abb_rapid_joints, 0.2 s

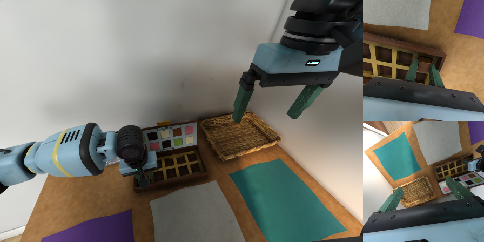R joints 132 44 -65 116 -63 115 -99, 384 -197 358, 0 0 -100, 0 100 0, 110. L joints 102 32 -90 112 74 -87 87, 434 106 35, 0 0 -100, -13 99 0, 28. Torso joints 397. Base. Head -6 43. Camera 200 -8 526, 73 -7 -68, -10 -99 0
T_ROB_R: MoveAbsJ [131.6,43.6,-65.1,116.2,-63.5,115.2,-99.1], vmax, fine, tool0;
T_ROB_R: g_MoveTo 110.0;
T_ROB_L: MoveAbsJ [101.8,31.9,-90.3,111.6,74.2,-87.1,87.4], vmax, fine, tool0;
T_ROB_L: g_MoveTo 28.0;
Set_torso [396.7];
Set_base [0.0,0.0,0.0];
Set_head [-5.8,42.9];

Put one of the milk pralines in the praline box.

T_ROB_L: MoveAbsJ [101.5,31.8,-90.4,111.4,73.8,-86.9,87.3], vmax, fine, tool0;
T_ROB_L: g_MoveTo 26.6;
Set_base [-0.2,-0.1,0.0];
Set_head [-5.9,42.9];
